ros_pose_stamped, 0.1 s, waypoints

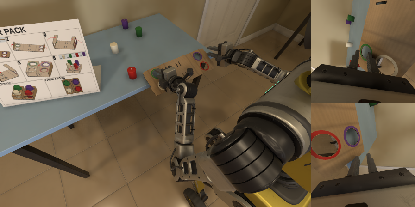R 473 -243 840, 93 -8 -35, 35 -3 94, 22. L 500 83 840, 93 -7 -35, -35 3 -94, 23. Base. Camera 87 394 1336, 47 -32 -82, -59 -81 -2
right_pose: {position: {x: 0.4728, y: -0.2433, z: 0.8401}, orientation: {x: 0.604, y: 0.555, z: 0.387, w: 0.420}}
right_gripper: {position: 0.0220}
left_pose: {position: {x: 0.4997, y: 0.0833, z: 0.8401}, orientation: {x: -0.556, y: 0.603, z: -0.420, w: 0.388}}
left_gripper: {position: 0.0227}
base: {forward: 0.0000, left: 0.0000, turn_left: 0.000}

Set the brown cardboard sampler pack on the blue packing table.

right_pose: {position: {x: 0.4226, y: -0.2533, z: 0.8263}, orientation: {x: 0.551, y: 0.505, z: 0.451, w: 0.487}}
left_pose: {position: {x: 0.4517, y: 0.1024, z: 0.8256}, orientation: {x: -0.509, y: 0.548, z: -0.490, w: 0.448}}
